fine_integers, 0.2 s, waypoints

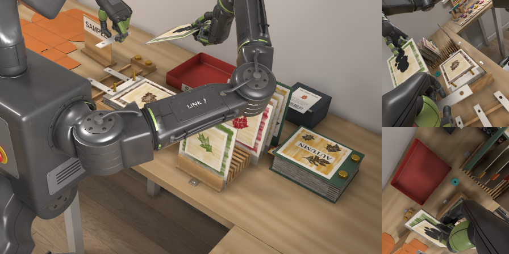R 550 -66 1051, 2 92 -40, 0 -40 -92, 2, tips 15 36 124, 23 53 125, 6 53 125, -11 43 56, -22 41 51. L 465 161 966, 1 -1 -100, 1 100 -1, 9, tips 18 -30 107, 18 -62 108, 7 -45 63, -10 -43 56, -22 -42 51. Base. Camera -430 -715 1632, 66 43 -62, 59 -80 7
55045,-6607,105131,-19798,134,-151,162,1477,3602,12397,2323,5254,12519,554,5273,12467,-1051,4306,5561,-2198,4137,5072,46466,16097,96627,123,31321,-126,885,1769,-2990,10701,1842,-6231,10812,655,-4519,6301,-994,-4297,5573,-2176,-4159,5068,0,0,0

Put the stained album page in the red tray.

55340,-6573,104996,-19790,130,-118,93,1712,5079,11852,2160,4506,12225,531,4681,12184,-1075,4340,5539,-2153,4133,5069,46808,16145,96432,258,31340,-115,0,1763,-3572,10428,1943,-5526,10489,656,-4395,6336,-1026,-4238,5598,-2138,-4159,5065,6761,1,14
